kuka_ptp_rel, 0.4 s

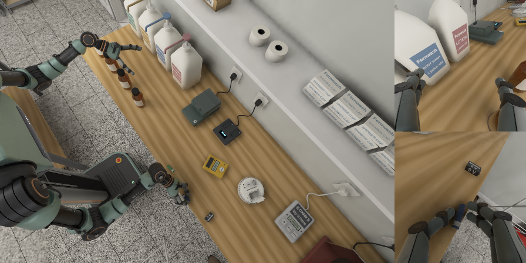R joints -6 20 101 -25 -86 142, 425 -496 22, 17 -69 -71, -78 -53 33, 21, tips 0 -19 145, 12 20 147, -12 19 147. L joints 15 26 91 66 -62 29, 633 259 158, 63 -57 -53, -75 -63 -21, 126, tips 0 75 145, 12 -74 147, -12 -74 147. Torso joints 845. Camera 418 -502 1054, 25 23 -94, 79 -61 6

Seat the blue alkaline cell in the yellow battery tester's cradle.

R: PTP_REL {A1 -0.04, A2 -0.44, A3 -0.83, A4 -0.44, A5 0.81, A6 0.32}
R: GRIP(2.0)
R: SET_thumb({thumb_x 0.0, thumb_y 12.5, thumb_z -4.2})
R: SET_index({index_x 0.0, index_y -8.4, index_z -2.1})
R: SET_middle({middle_x 0.0, middle_y -10.4, middle_z -3.1})
L: PTP_REL {A1 0.02, A2 -0.05, A3 0.07, A4 -0.10, A5 -0.06, A6 0.07}
